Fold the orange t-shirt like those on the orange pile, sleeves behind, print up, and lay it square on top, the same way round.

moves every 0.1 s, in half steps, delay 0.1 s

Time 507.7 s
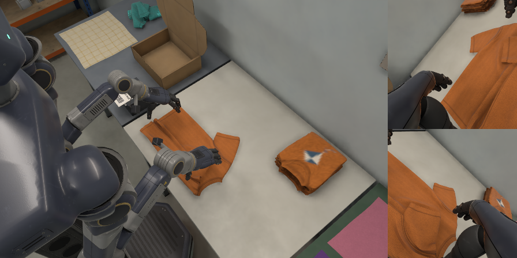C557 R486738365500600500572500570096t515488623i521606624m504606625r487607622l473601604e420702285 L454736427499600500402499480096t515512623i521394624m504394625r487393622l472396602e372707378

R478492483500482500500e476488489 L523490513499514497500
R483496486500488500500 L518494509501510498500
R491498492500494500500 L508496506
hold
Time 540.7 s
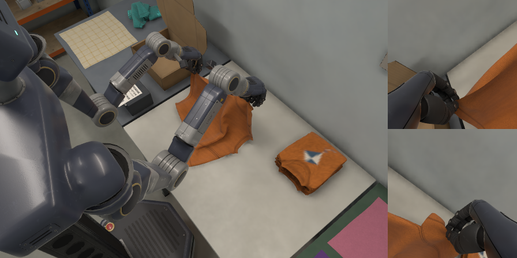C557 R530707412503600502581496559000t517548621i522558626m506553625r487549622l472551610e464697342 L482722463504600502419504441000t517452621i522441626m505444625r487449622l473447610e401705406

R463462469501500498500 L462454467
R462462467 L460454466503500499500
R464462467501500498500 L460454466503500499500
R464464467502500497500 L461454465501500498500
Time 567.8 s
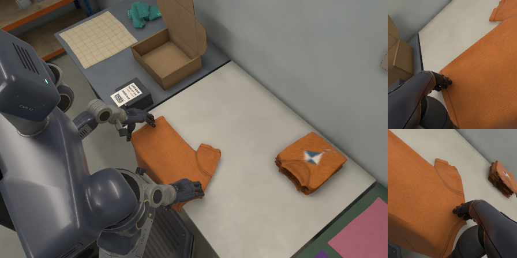C557 R469756346496600496581506559096t516488623i521606624m504607625r487607622l472604602e431714257 L426756418495600497419494442096t515512623i521394624m504395625r487393621l472396603e350715354

hold
Lm500501501
R502504501 L502502501
R509504508 L509502508
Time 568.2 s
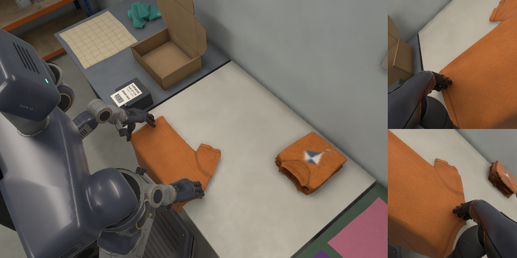C557 R470756346496600496581506559096t516488623i521606624m504606625r487607622l472604602e431714257 L426756418495600497419494442096t515512623i521394624m504396625r487393621l472396603e351715354

R517504514 L519504515m500500501
R522504517m500500501 L526504519m500498500
R527506520 L527504520
R529506521m500503500 L529504521m499496500
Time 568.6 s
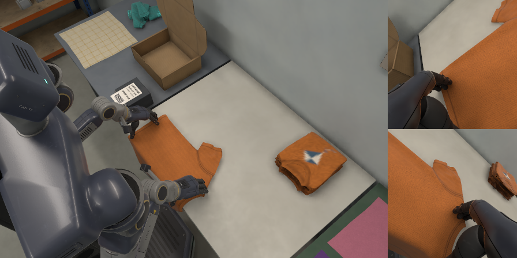C557 R474756350496600497581506559096t516488623i521606624m504601626r487607622l472604602e432719263 L431756421495600496419494442096t515512623i521394624m505397626r487393621l472396603e355721360

R530506520m500505500 L532504524m499496500
R532506524m500506500 L534504525
R534506525m499505500 L534504525m499497500
R536506526m499504499 L536504526
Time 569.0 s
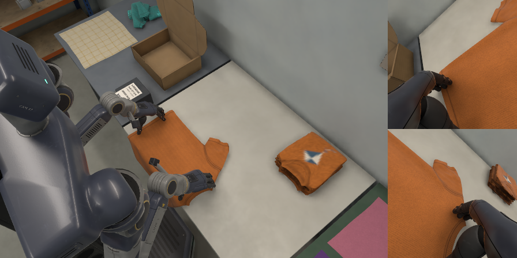C557 R481756355496600496581506559096t516488623i521606624m504605626r487607622l472604602e434725272 L438756426495600497419494442096t515512623i521394624m504394626r487393621l472396603e363726367

R536506526m499504499 L536504529
R537506527 L538504530m500498499
R539504528m500502500 L541504529
R539504528 L541504529
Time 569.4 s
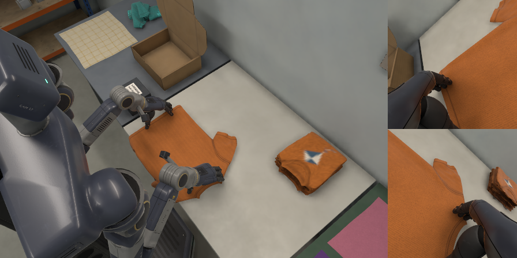C557 R490756361495600496581506559096t516488623i521606624m504608625r487607622l472604602e437729282 L447756433495600496419494442096t515512623i521394624m504393625r487393621l472396603e371731376

R539504528 L541502529
R539504528m500500501 L541502529
R539504528 L539502528m500499501
R539504528 L539502528
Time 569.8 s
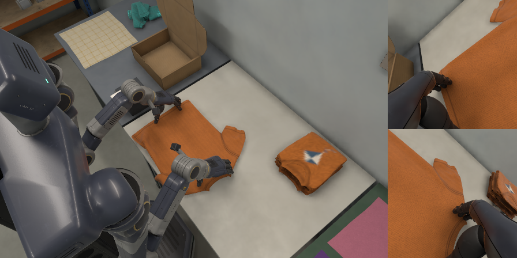C557 R498756367495600496581506559096t516488623i521606624m504607625r487607622l472604602e441732293 L455756439495600496419494442096t515512623i521394624m504393625r487393621l472396603e379733384

R537506527m501500500 L539502528m500500501
R537506527 L537502527
R536506526 L536504526
R534504525 L536504526
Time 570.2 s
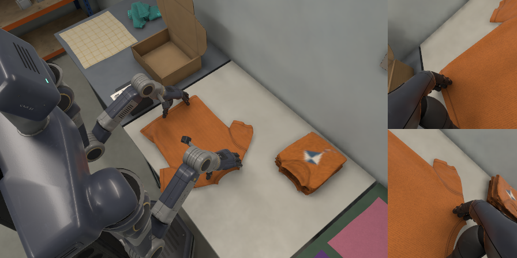C557 R507756374496600496581506559096t515488623i521606624m505606625r487607622l472604602e445734303 L464756445495600496419494442096t515512623i521394624m504393625r487393621l472396603e387734392

R532504524m499500500 L534504525
R531506523 L531504523
R530506520 L529502521m499500500
R527504518 L528502519
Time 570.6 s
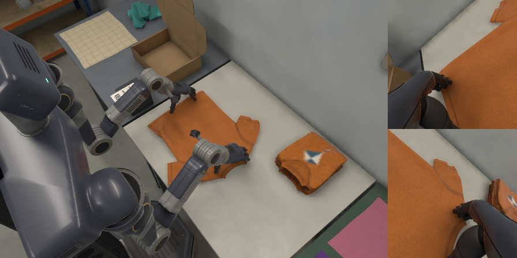C557 R514756379495600496581506559096t515488623i521606624m504605625r487607622l472604602e449733311 L471756450495600496419494442096t515512623i521394624m504393625r487393621l472396603e393733398

R525504517m500502500 L527504518
R523504515 L523502515
R518504512m500502501 L517502511
L508502506
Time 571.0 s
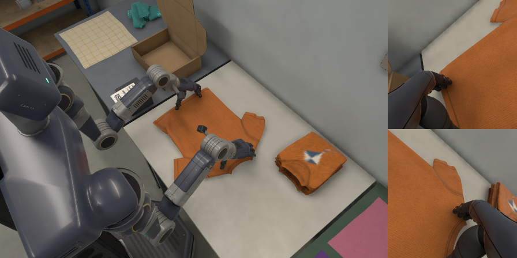C557 R519756382495600496581506559096t515488623i521606624m504606625r487607622l472604602e452733316 L476756454495600496419494442096t515512623i521394624m504394625r487393621l472396603e397732402

R500504500m500502501 Lm500499500
hold
Lm500498500
hold
R498500499 L500498500
R498494499 L500490500
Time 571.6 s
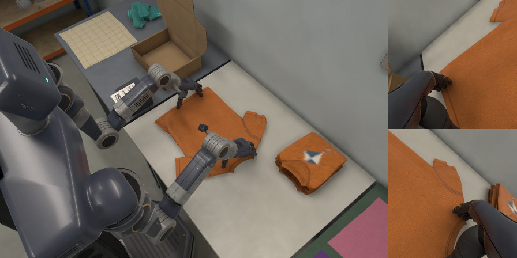C557 R519755383496600496581506559096t515488623i521606624m504607626r487607622l472604602e452733316 L476756454495600496419494442096t515512623i521394624m504393625r487393621l472396603e397732402

R498480499 L500478500500500500500
R500464500503500499500t500502501i500498501m500498500l500499500 L501468498501500498500t500497501i500502501m500501500r500502500l500501501
R502466504t500514501i500487501m500489499r500491500l500493504 L501470498502500497500t500486501i500512501m500510500r500510500l500507504
R506476509501500498500t500516501i500484501m500487499r500488500l500490505 L503480502t500484501i500514501m500513500r500513500l500509505
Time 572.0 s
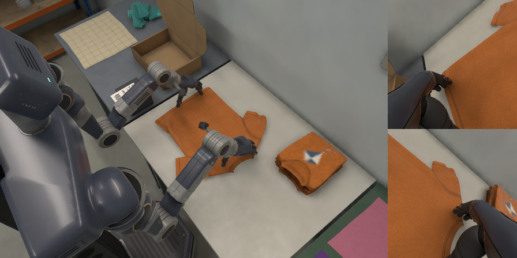C557 R520751383495600497581506559096t515489623i521605624m504607626r487606622l473602603e453732318 L477751454496600497419494442096t515511623i521396625m504393625r487395621l472397603e399731403

R509482515t500513500i500488500m500489499r500489499l500489505e507494526 L507488504t500487500i500512500m500512500r500513500l500508504
R511486519501500498500t499511500i500489500m500488500r500489500l500489503 L508490506t500489500i500510500m500512500r500513500l500510503
R513484520t499514500i500488500m500487500r500489500l500489502 L508488506501500498500t499487500i500511500m500512500r500513500l500512502
R515484522t500514500i500488500m500488500r500488500l500488500 L507488507t500487500i500511500m500512500r500513500l500511501
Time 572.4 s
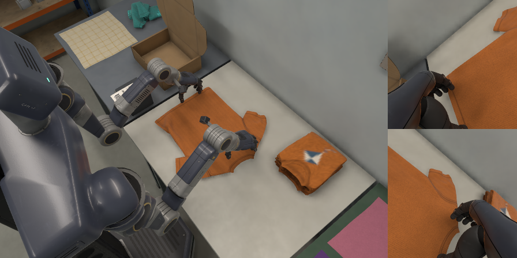C557 R522747387496600497581505559066t515507624i521586626m504590625r488591622l473587609e455731324 L478748455496600497419495442066t515493624i521413626m504410625r487412621l472410609e401730405

R515482524501500498500t500511500i500488500m500488500r500489500l500489500 L509488508503500499500t500489500i500511500m500512500r500512500l500512500
R515484524t500508500i500495500m500488500r500488500l500491500 L512488508t500491500i500512500m500512500r500512500l500512500
R517486525501500498500t500502500i500495500m500494500r500494500 L512490508501500498500t500491500i500512500m500512500r500511500l500511500
R517486528t500502500i500497500m500495500r500495500l500498500 L512490508t500493500i500506500m500507500r500505500l500505500
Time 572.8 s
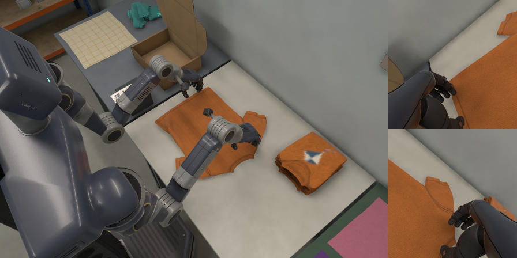C557 R526743392497600498581504559038t515521624i521574625m504574625r488576622l472574609e459728330 L481746457497600498419496442037t515479625i521428626m504426625r487428621l472427609e403729407

R518486531502500497500t500502499m500499500r500497500 L513490509502500497500t500497500i500504500m500505500r500503500l500503500
R520488532t501513497i500492498m500497499r500497500 L513492509m500501500
R521492530t500503500i500497500m500499500 L512494510t500494498i500505498m500503499
R521492530501500498500t501509499i500495499m500497500 L512494510501500498500t500499500i500501500m500501500
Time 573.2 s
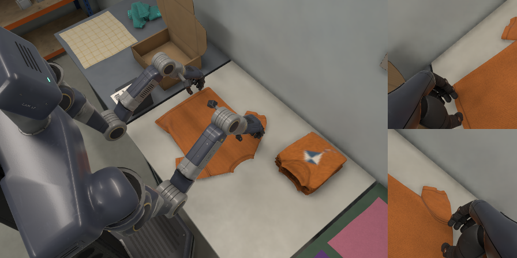C557 R530741400498600499581502559026t515528623i521567625m504571624r488572622l472573609e463725336 L484744460498600499419498442026t515474624i521434626m504432625r487433621l472431609e406728409

R521494530502500497500t500494502i500504501m500500501 L513496509502500497500i500499500m500502500
R521496530 L515496510
R521498530 L513498509
R521500530 L513500509
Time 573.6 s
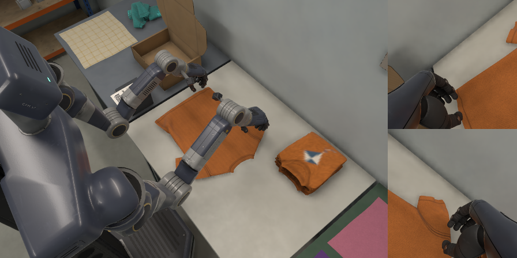C557 R535740407499600499581501559031t515525625i521570625m504571625r488571622l472573609e467721341 L487744462500600500419500442024t515473624i521434625m504434625r487433621l472431609e408727411

R521504530501500498500 L515502510
R519506529 L512504510
R517508528 L511506509
R517510525 L512506508
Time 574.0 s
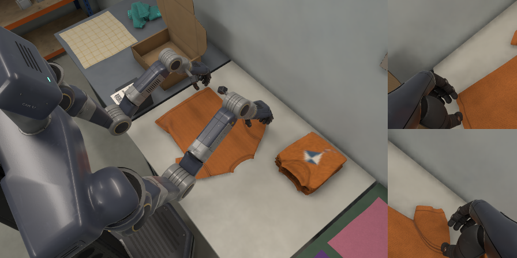C557 R540741414500600499581501559032t515523625i521570625m504571625r488571622l472573609e470717345 L490745465500600500419500442024t515473624i521434625m504434625r487433621l472431609e410726413

R516512523 L512508508
R516512523 L510508507
R515512522 L508508506
R512514518 L508506506
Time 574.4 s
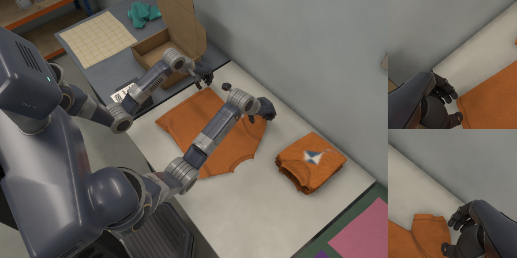C557 R544744420500600499581501559032t515523625i521570625m504571625r488571622l472573609e473714348 L493747467500600500419500442024t515473624i521434625m504434625r487433621l472431609e411725414

R512512515 L507506504
R510512514 L508506503
R506506509 L504506501
hold
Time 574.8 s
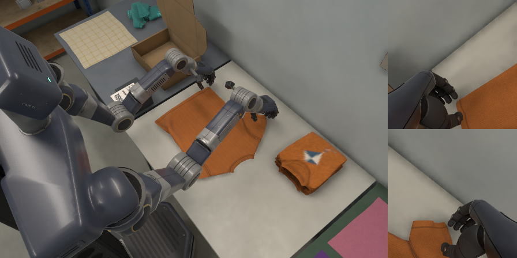C557 R547747423500600499581500559032t515523625i521570625m504571625r488571622l472573609e475711350 L495748468500600500419500442024t515473624i521434625m504434625r487433621l472431609e412724414

hold
hold
R498500499
R498508499 L498504499
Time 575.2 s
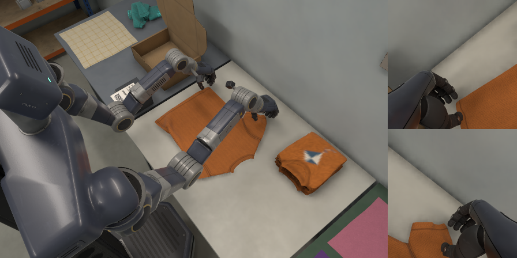C557 R547747424500600500581500559032t515523625i521570625m504571625r488571622l472573609e475711350 L495749468500600500419500442024t515473624i521434625m504434625r487433621l472431609e412724414

R497514501 L499512497
R497520501 L501518496
R497524501 L501522496
R497526501 L501522496
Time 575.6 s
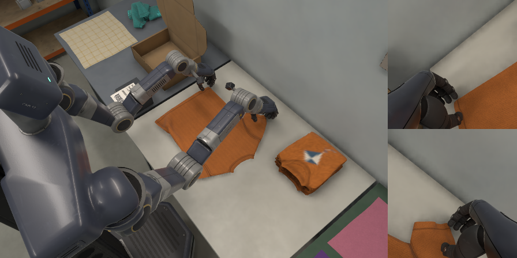C557 R547751424500600499581500559032t515523625i521570625m504571625r488571622l472573609e475712350 L495752468500600500419500442024t515473624i521434625m504434625r487433621l472431609e411725413

R497524501 L501520496
R497520501 L499518497
R496516499 L499514497
R497508498 L498508496
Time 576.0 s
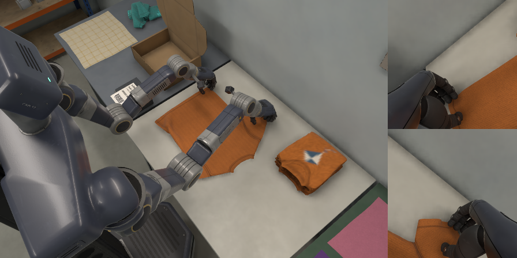C557 R546756425500600500581500559032t515523625i521570625m504571625r488571622l472573609e474712349 L496756468500600500419500442024t515473624i521434625m504434625r487433621l472431609e410725413

R497508498t500502500r500497500l500497500 Lt500499500r500503500l500503500
R497508498t500506499i500497500m500499500r500493500l500494500 Lt501492498i500504499m500502499r500506500l500506500
R493508496t501512497i500494499m500497499r500494500 L496504495t502484496i499508498m500504499
R493508493t502522493i500489497m500494498 L494504494t503473490i499514496m500507498
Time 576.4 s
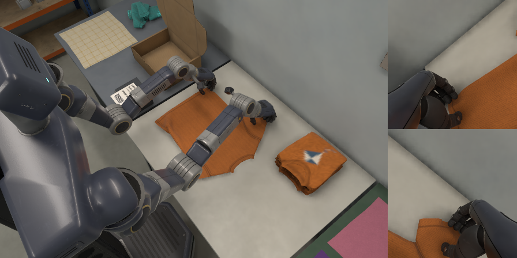C557 R546756425501600500581499559029t515526624i521569625m504570625r488567622l472569609e474713349 L495757467500600500419500442018t515469624i521436625m504435624r487437621l472435609e410726412

R491508492t503529488i500484495m500491497r500498500l500498500 L493502496t504467483i499518493m501509497r500502500
R491506492t504532484i499482494m500490497l500498500 L493502496t504472484i499517493m501509497r500503500l501502500
R492502494i499485494m500492497r500498500l500497500 L493500496t504474485m500508498l500503500
R492504494t504522487i499482493m500493498r500497500l500497500 L493502496t505473484i500520492m500508497r500503500
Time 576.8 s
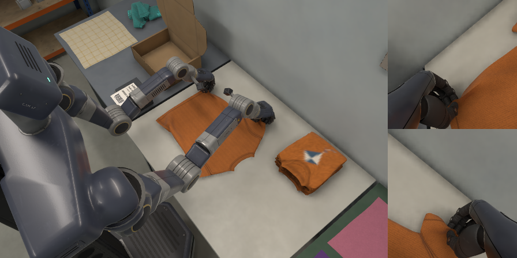C557 R545757424501600500581499559000t516548617i520561623m504561622r488564622l472566610e473714348 L494757466500600500419500442000t515454619i520440624m505442623r487441621l472438609e409726412

R493504493t504522487i500480492m500493498r500496500l500496500 L493502496t505473483i501522491m500508497r500503500l500503500
R493504493t505523486i500479492m500492498 L493502496t505472483i500523491m501509497r500503500l500503500
R493504493i500478492m501492498r500497500l500497500 L494502494r500503500l500503500
R491504492t504524485i499477491m501492497r500497500l500498500 L494502494t504474483i493520491m501510496l500503500
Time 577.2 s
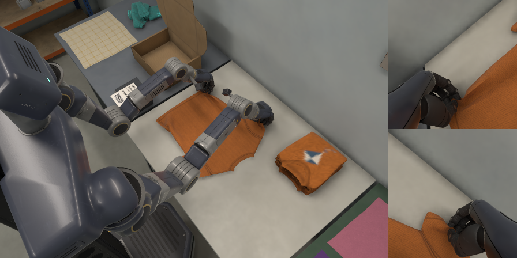C557 R544757423501600500581499559000t516550618i521562624m504559623r488560622l472562609e472715347 L493757466500600500419500442000t517451619i526443624m504443623r487444621l472442609e408727411

R491506492t504524485i498477491m501491497r500497500l500497500 L494502494t505473482i494522490r500503500l501503500
R492506494t504525484i496477490r500497500 L495502497i495523490m500511496
R493506493i499476490m500490497 Li497524489
Ri498475489m500490496r500498500l501498500 Lt506473482l500501500
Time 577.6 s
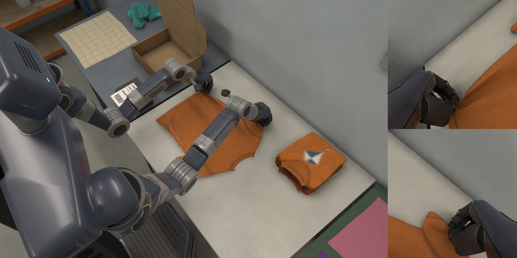C557 R543756422501600500581499559000t517552617i526560625m504558624r488557622l472559610e471716347 L493757465500600500419500442000t515450619i522442625m504444624r487447621l473445609e408727411

Rt503524485i494477490m500489496r500498500 Lt506472482i498525489m501511495r500501500
Rt506524485i499475489l500498500
Rm502489495 Ll500501500
Rt506525483i499474488m502488494r500498500l500498500 Lt507470481i498526488m501512495r500501500
Ri499473488 Ll500501500
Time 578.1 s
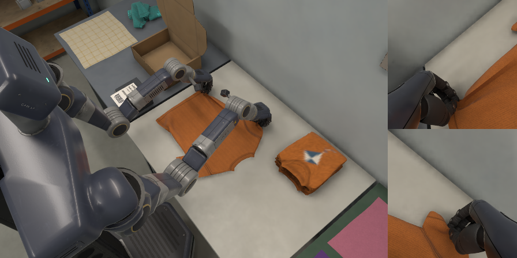C557 R542756422501600500581499559000t515553618i521560625m503558625r488554622l472556610e471716347 L493757465500600500419500442000t514450619i521442626m503444625r487448621l472446609e408727411

Li498526487r500501500l500501500
Lt507469480i498527487m502513494r500501500l500502500
R497506498 Lr500501500
R496498495500500500500m502487494 L498500499501500498500
R494486494501500498500 L499496497
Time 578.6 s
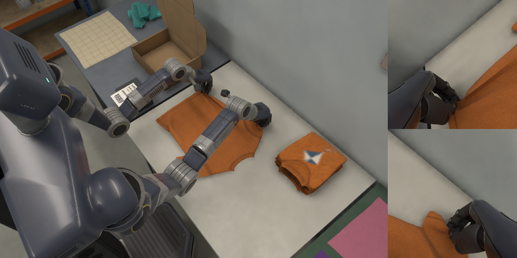C557 R542756422501600500581499559000t515553618i522560626m503558625r488553622l472555610e471716346 L493756465500600500419501442000t515450620i522442626m505444625r487450621l472448609e408727410

R493476493502500497500t506526483 L498492496502500497500
R492470494502500497500l500499500 L498486496503500495500
R490468493502500497500 L497484498503500495500
R489468491503498495500t505526482i497473487r500499500 L497484498503500495500
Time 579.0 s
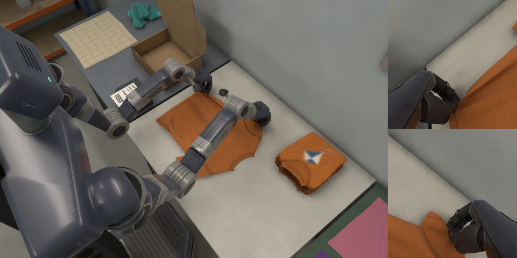C557 R541751421503600502581497559000t516553618i522560626m504558625r488553622l472554610e469718345 L493755465503600502419504442000t515450620i522442626m505444625r487450621l472449609e406728409

R489470491503498495500i497472487m501486493 L495486497505500496500
R489468488503500495500 L495484497505500496500
R484464485506502494500 L494484494503500495500
R479466481506500494500m500486493 L493482493506500492500
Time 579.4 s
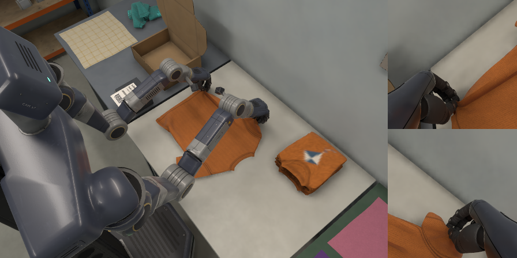C557 R539744419507600505580491559000t516553618i522560626m505558626r488552622l472554610e467720342 L492752465506600505419508442000t515450620i522442626m505444625r487450621l472449609e405729408

R474466481506500492500 L490482493507500490500
R472466477507500490500 L488484492507500490500t506469479
R470470476508500488500t506527482l500499500 L488486492508500488500
R469474475508500488500 L488486492508500488500
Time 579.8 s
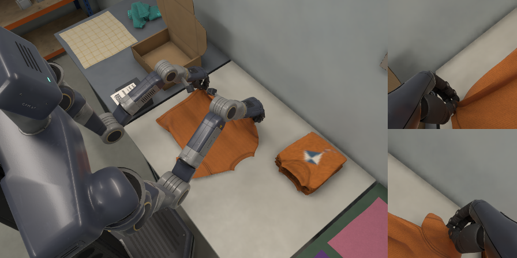C557 R534737415514598510580483558000t515553618i522560626m503558625r488552622l472554610e462725337 L490748464514599510420517442000t515450620i522442626m505444625r487450621l472449609e400731404

R467480474509500489500 L488488490509500489500
R465486472509500489500m502486493 L488492490510500488500
R465496472508500488500r500499500 L489496491509500487500
R469504475509500487500 L488498492509500487500
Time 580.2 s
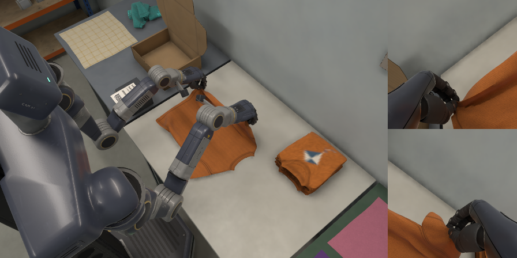C557 R526733410523596517578472556000t515554619i522561626m503558626r488552622l472553610e456730327 L488746462523596517422528444000t515450620i522442626m505444626r487450621l472449609e394733399

R470512476509500487500 L488502492509500487500m500514493
R471518479509500489500 L490508493509500487500
R473522480509500489500 L490508493510500488500
R473526480509500487500 L491510492509500489500
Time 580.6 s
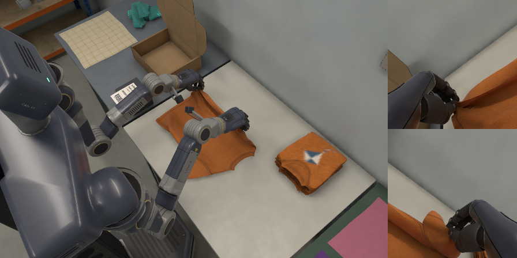C557 R521736405531592523575461554000t515554619i522561626m503558626r488551622l472553609e450733314 L486747461532592523426540446000t514450620i521442626m504444625r487450621l472449609e388734393

R474528481508500488500 L493512493508500488500
R478530483508500491500 L493512493507500490500
R478530486507500493500 L492510494506500492500
R481530485504500493500 L492510494506500492500
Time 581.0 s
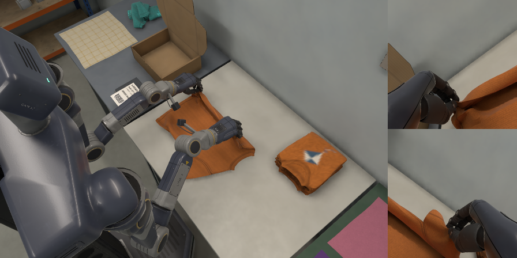C557 R516742401539588529571452551000t515554619i522561626m503558626r488551622l472553609e446734303 L485749460539588528429548449000t514450620i521442626m504444625r487450621l472449609e383734389

R483528486504500493500 L493512496504500493500
R483526486504500493500 L494512494503500495500
R484526487503500495500 L494510494504500493500
R486524488503500495500 L493510496506500494500
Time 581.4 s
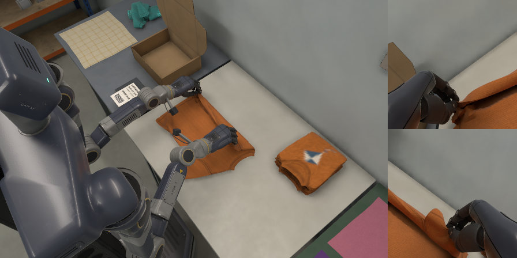C557 R512748399543585531568447550000t515554619i522561626m503558626r488551622l472553609e444733296 L484752459543585531431553451000t514450620i521442626m504444625r487450621l472449609e380733386

R488522490503500495500 L493510496505500496500
R487522491503500495500 L493508496503500495500r500501500
R492512494 L497504498
hold
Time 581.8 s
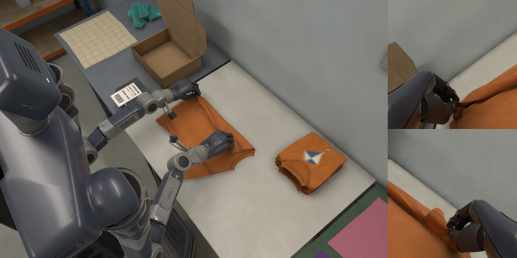C557 R509753397546582533566443549000t515554619i522561626m503558626r488551622l472553609e443732292 L483754459547582534434558452000t514450620i521442626m504444625r487450621l472449609e379733384

hold
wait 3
L500500500
hold
hold
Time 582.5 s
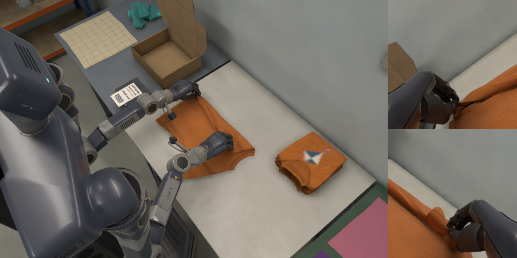C557 R510753397546582533566443548000t515554619i522561626m503558626r488551622l472553609e443732292 L483754459547582534434558452000t514450620i521442626m504444625r487451621l472449609e379733384

hold
R502500501
R505502503 L500500500
R507502504
R506500502 Lt507470479
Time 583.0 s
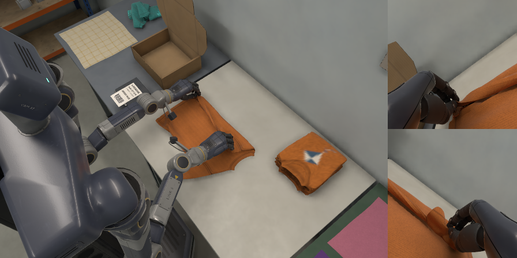C557 R510754398546582533566443549000t515554619i522561626m503558626r488551622l472553609e443733294 L483754459547582534434558452000t514450620i521442626m504444625r487451621l472449609e379733384

R503498499t504517490i498477491m501489495r500502500l500502500 Lt505478487i498522490m501510495r500498500l500498500
Rt501497501i499489496m501496498r500506500l500506500 L499496497t502498499i499509496m501503498r500493500l500495500
R498496499t499483505i498498499m501501499r500508500l500507500 L499494497t500513504i498500499m500498500r500491500l500492500
Rt498480506i497499499m501503500r500507500l500506500 Lt499516504i497499499m500496500r500492500l500493500
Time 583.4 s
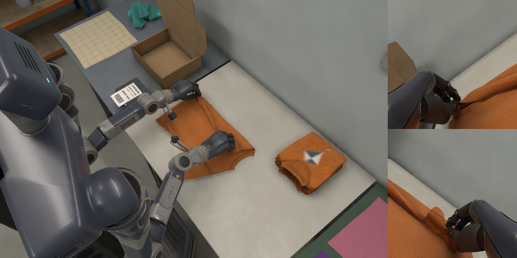C557 R511754398546582533566443548000t516552619i524560626m504557626r488555622l472557609e443733294 L483754459547582534434558452000t516451620i524442626m504444625r487447621l472445609e379733384

R500496500t499477505i497502499m500505500r500506500l500506500 L498496499t500520504i497497499m500494500r500493500l500493500
R500494500t500488502i499503500 Lt500510502i499497500m500496500r500496500
R499494497t500493500i500505500m500505500r500505500l500506500 L498496499t500506500i500495500m500496500r500495500l500494500
Rt500499500 L498496499t500504500m500496500r500496500l500495500
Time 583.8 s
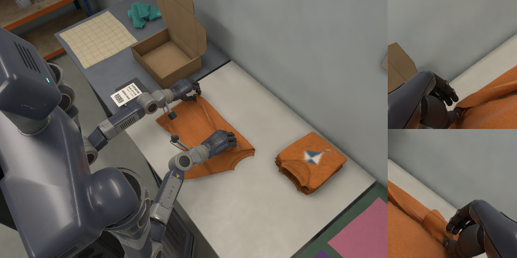C557 R511753398546582533566443548018t515529625i521561625m504562625r488562622l472564609e443733294 L483753459547582534434558452015t515469625i520439625m504439625r487439621l472437609e379733384

R498496499t500498500i500505500m500504500r500505500l500505500 L498496499i500496500m500496500r500496500l500495500
R498496499t500498500i500504500m500503500r500504500 L500496500t500503500i500496500m500496500r500497500l500496500
R498496499t500496500i500505500m500504500r500505500l500504500 L500496500t500503500i500496500m500496500r500496500l500496500
R498496499i500503500 L498496499
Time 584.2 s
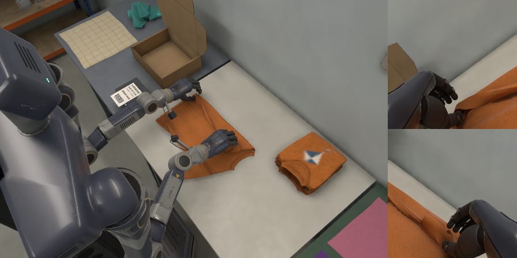C557 R511752398546582533566443548025t515527625i521567625m504567625r488567622l472569609e443733294 L483752459547582534434558452024t515472624i521434625m504434625r487434621l472431609e379733385

hold
hold
R493498496 L494498494
R489498491 L489498491
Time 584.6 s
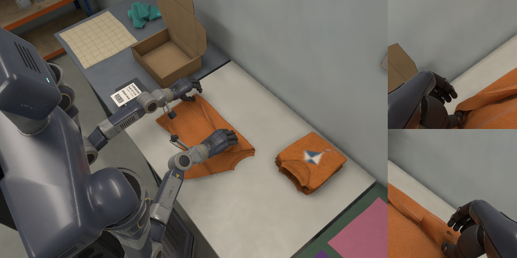C557 R511752398546582533566443548030t515525625i521569625m504569625r488570622l472571609e443733294 L483752459547582534434558452027t515474624i521432625m504431625r487431621l472429609e379733384

R484498487 L486496488
R483498486 L483496486
R480496487 L479496484
R478494486 L478494486
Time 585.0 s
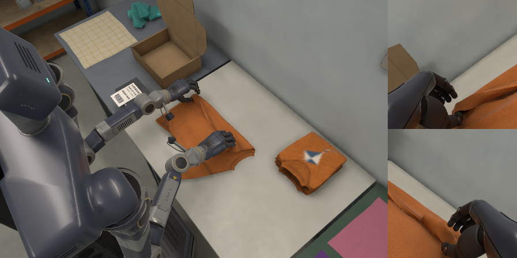C557 R508751396546582533566443548030t515525625i521569625m504569625r488570622l472571609e442732290 L480752456547582534434558452027t515474624i521432625m504431625r487431621l472429609e376732381

R481490485 L480490487
R483484486 L483484486
R483472489 L486472488
R487466491 L487468491
